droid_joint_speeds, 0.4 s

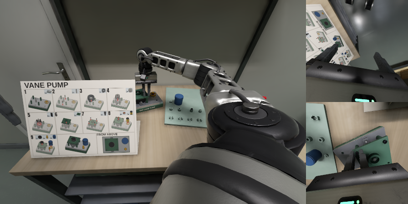R joints 75 70 -67 81 -96 98 -128, 452 -468 109, 0 0 -100, 68 73 0, 15. L joints 108 18 -76 90 -72 109 -103, 402 39 288, 0 0 -100, 0 100 0, 110. Torso joints 429. Base. Head -52 36. Camera 94 -69 438, 50 -64 -59, -79 -62 0

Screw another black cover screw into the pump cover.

[0.00, 0.00, 0.01, 0.00, 0.00, 0.00, -1.43, 0.87, 0.00, 0.00, 0.00, 0.00, 0.00, 0.00, 0.00, 0.00, 0.000, 0.000, 0.000, 0.000, 0.00, 0.00]
